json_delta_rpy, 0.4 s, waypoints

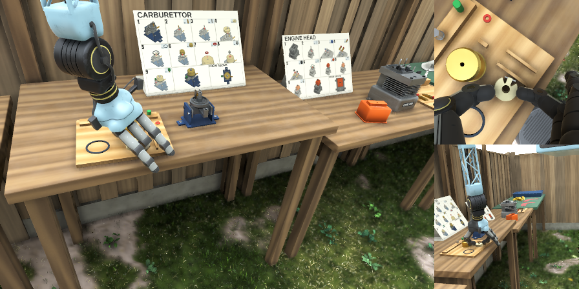R 642 -180 28, 21 -29 -93, -81 -59 -1, 34, tips 0 -31 158, 30 108 170, 0 26 160, -30 108 170. Camera -36 -156 503, 76 -30 -58, -31 -95 9

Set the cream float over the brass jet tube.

{"arm": {"position": {"x": 3.0, "y": -4.6, "z": 25.8}, "grip": 0.12, "thumb": {"thumb_x": 0.0, "thumb_y": 3.4, "thumb_z": -1.3}, "index": {"index_x": 0.0, "index_y": -6.0, "index_z": 3.4}, "middle": {"middle_x": 0.0, "middle_y": -5.9, "middle_z": -2.1}, "ring": {"ring_x": 0.0, "ring_y": -7.0, "ring_z": 3.5}}}
